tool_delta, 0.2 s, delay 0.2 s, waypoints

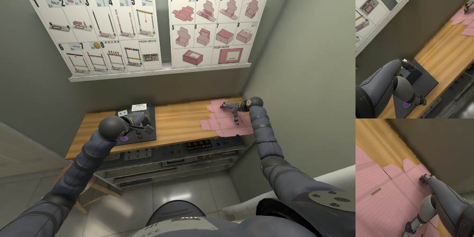R 347 601 547, 5 100 1, -37 1 93, 96, tips 15 -36 106, 21 130 107, 4 130 108, -13 130 104, -30 123 86. L -165 465 341, 2 99 14, -11 14 -98, 86, tips 15 5 124, 24 -94 126, 6 -99 125, -10 -40 66, -21 -39 60. Base. Head -9 49. Camera 1421, 0 75 66, 100 0 0

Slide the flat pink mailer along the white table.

R526502515500500500500t500500500i500500500m500499500l500502497 L500500500500500500472t500485500i500510500m500515500r500500500l501500500 B500500500 E501500
